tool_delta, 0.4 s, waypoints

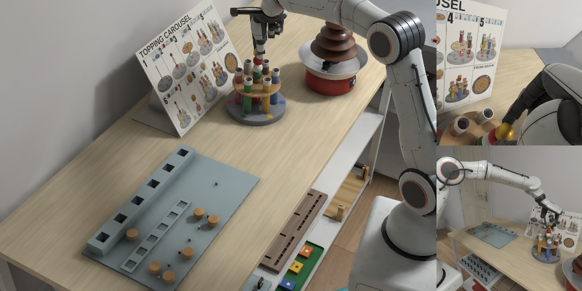R 129 1068 1679, 1 100 0, -8 0 100, 10, tips 20 44 177, 23 88 179, 9 63 99, -14 59 88, -31 58 80. Base. Camera 1290, 0 66 76, 100 0 0

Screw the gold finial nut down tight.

R501500500500500500507t499496499i501505499m500500500l500500500 B500500500
